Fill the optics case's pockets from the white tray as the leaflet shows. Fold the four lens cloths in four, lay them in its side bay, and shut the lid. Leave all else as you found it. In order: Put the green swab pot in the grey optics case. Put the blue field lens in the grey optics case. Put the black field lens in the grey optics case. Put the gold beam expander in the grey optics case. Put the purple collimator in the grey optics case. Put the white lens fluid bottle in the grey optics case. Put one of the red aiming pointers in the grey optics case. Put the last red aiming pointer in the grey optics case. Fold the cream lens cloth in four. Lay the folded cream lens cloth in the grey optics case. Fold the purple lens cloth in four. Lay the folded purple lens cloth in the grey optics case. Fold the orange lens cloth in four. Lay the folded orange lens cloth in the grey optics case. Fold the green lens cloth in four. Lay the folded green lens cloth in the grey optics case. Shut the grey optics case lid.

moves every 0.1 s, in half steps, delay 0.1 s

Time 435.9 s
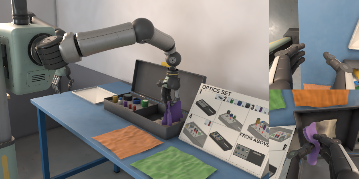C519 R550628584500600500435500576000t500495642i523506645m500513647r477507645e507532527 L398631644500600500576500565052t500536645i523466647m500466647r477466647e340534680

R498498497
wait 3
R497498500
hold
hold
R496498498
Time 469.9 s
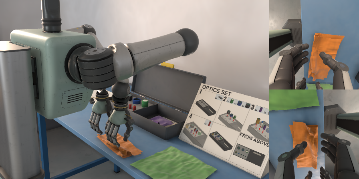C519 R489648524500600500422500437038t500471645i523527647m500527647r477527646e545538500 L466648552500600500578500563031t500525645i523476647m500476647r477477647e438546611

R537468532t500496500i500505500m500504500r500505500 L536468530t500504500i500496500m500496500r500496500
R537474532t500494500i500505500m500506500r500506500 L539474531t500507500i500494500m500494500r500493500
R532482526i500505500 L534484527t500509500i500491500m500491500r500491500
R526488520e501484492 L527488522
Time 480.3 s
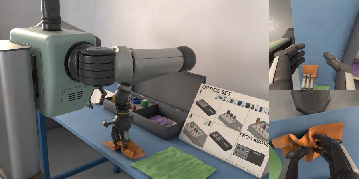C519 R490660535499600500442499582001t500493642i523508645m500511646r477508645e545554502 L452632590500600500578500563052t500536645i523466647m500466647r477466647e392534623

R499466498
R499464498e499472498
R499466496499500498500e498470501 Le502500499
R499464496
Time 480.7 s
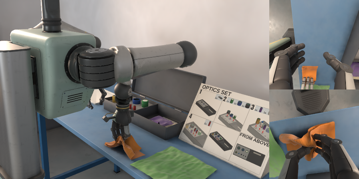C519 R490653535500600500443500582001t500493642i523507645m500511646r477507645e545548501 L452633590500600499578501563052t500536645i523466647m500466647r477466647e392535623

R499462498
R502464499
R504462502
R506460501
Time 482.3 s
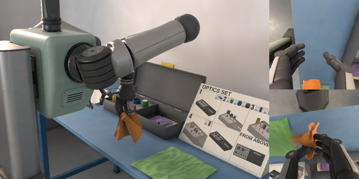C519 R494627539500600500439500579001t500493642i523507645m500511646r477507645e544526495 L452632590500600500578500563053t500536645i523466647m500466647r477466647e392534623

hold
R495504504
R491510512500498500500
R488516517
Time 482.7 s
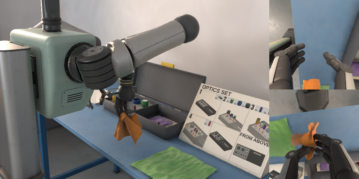C519 R493628540500600500438500579001t500493642i523507645m500511646r477507645e544527497 L452632590500600500578500563053t500536645i523466647m500466647r477466647e392534623

R484520522500498500500
R484522522501496502500
R487522520
R489522516
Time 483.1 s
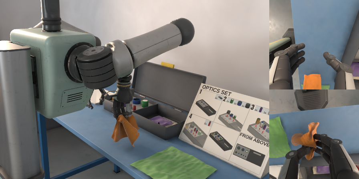C519 R490633546500600500437500577001t500493642i523507645m500511646r477507645e541531503 L452632590500600500578500563053t500536645i523466647m500466647r477466647e392534623

R491520512502498499500
R495520506
R498518501
R500518497501500502500
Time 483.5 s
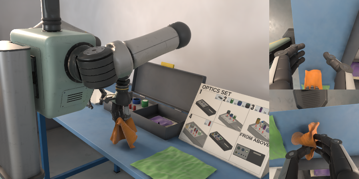C519 R489638548500600500436500577001t500493642i523507645m500511646r477507645e539534506 L452632590500600500578500563053t500536645i523466647m500466647r477466647e392534623

R504518495
R504518492
R505518491
R505518491
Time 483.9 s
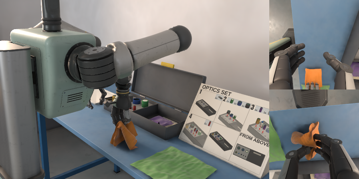C519 R490643547499600501436499577001t500493642i523507645m500511646r477507645e541537506 L452632590500600500578500563053t500536645i523466647m500466647r477466647e392534623

R505518491e502504499
R505520491e503508500
R504520492
R504522492
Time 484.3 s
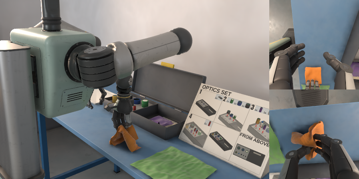C519 R491646546499600501436499577001t500493642i523507645m500511646r477507645e541539506 L452632590500600500578500563053t500536645i523466647m500466647r477466647e392534623

R504524492
R504524492
R502524493
R501524494
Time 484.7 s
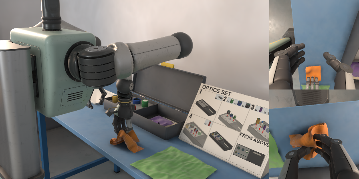C519 R492653545499600500436499577001t500493642i523507645m500511646r477507645e542544506 L452632590500600500578500563053t500536645i523466647m500466647r477466647e392534623

R501524494
R502526496
R502524496
R501520494
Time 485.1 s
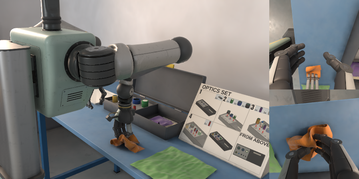C519 R492659544499600500436499577001t500493642i523507645m500511646r477507645e542548506 L452632590500600500578500563053t500536645i523466647m500466647r477466647e392534623

R500512497
R500504497
hold
R500500497
hold
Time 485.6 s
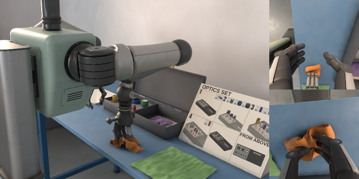C519 R492661544499600501436499577001t500493642i523507645m500511646r477507645e542549506 L452632590500600500578500563053t500536645i523466647m500466647r477466647e392534623

hold
hold
R499490498
R497480500
R496472501e497474502
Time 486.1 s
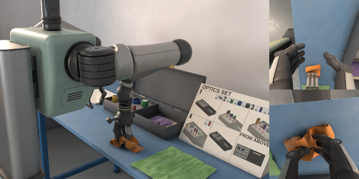C519 R492659544499600501436499577001t500493642i523507645m500511646r477507645e542548506 L452632590500600500578500563053t500536645i523466647m500466647r477466647e392534623

R497468502e496472501
R497466502
R495464504
R495462504
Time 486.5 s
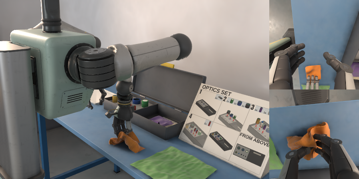C519 R491651546500600501436499577001t500493642i523507645m500511646r477507645e541542506 L452632590500600500578500563053t500536645i523466647m500466647r477466647e392534622

R492466503
R489470509
R484474515
R483476518
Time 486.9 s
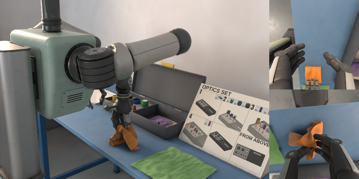C519 R489645548499600501436499577001t500493642i523507645m500511646r477507645e539539507 L452632590500600500578500563053t500536645i523466647m500466647r477466647e392534622

R483474518
R482474516
R482476516
R485480514
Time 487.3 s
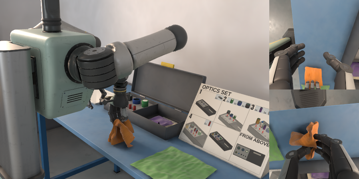C519 R485639553499600501436499577001t500493642i523507645m500511646r477507645e536536510 L452632590500600500578500563053t500536645i523466647m500466647r477466647e392534622

R490486510
R495498504
R502510496
R507516489
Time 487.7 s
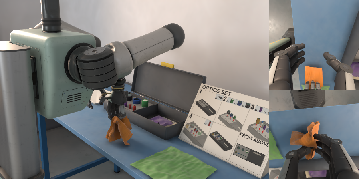C519 R484639554499600501436499577001t500493642i523507645m500511646r477507645e535536511 L452632590500600500578500563053t500536645i523466647m500466647r477466647e392534622

R509516485
R511512484
R512508483e507498492
R511508481e508498491
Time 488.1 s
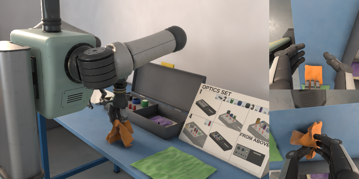C519 R486642552499600501436499577001t500493642i523507645m500511646r477507645e537537510 L452632590500600500578500563053t500536645i523466647m500466647r477466647e392534622

R511508481
R514508482
R514506482
R513508480
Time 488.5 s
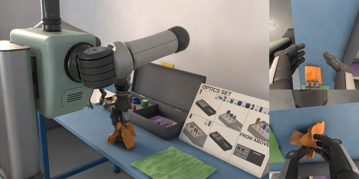C519 R489644548499600501436499577001t500493642i523507645m500511646r477507645e539537508 L452632590500600500578500563053t500536645i523466647m500466647r477466647e392534623

R511508481
R510504487
R507502489
hold
